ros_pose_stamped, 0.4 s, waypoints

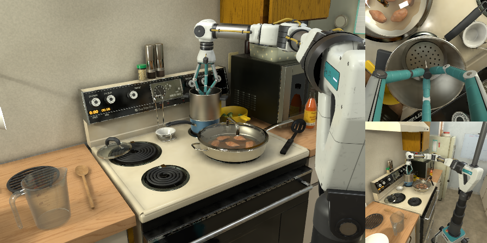R 417 -754 193, 4 -1 -100, 91 -40 5, 10, tips 0 -10 197, 12 7 198, -9 6 198. Base. Camera 201 616 601, 22 -90 -37, -97 -22 -4
pose: {position: {x: 0.4175, y: -0.7545, z: 0.1931}, orientation: {x: 0.837, y: 0.547, z: 0.015, w: 0.017}}
gripper: {position: 0.0103}
thumb: {thumb_x: 0.0000, thumb_y: -0.0098, thumb_z: 0.1969}
index: {index_x: 0.0118, index_y: 0.0069, index_z: 0.1982}
middle: {middle_x: -0.0092, middle_y: 0.0062, middle_z: 0.1979}
base: {forward: 0.0000, left: 0.0000, turn_left: 0.000}

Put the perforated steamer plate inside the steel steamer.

pose: {position: {x: 0.4172, y: -0.7545, z: 0.1758}, orientation: {x: 0.837, y: 0.546, z: 0.015, w: 0.017}}
gripper: {position: 0.0404}
thumb: {thumb_x: 0.0020, thumb_y: 0.0116, thumb_z: 0.1889}
index: {index_x: -0.0330, index_y: -0.0141, index_z: 0.1713}
middle: {middle_x: 0.0296, middle_y: -0.0112, middle_z: 0.1769}
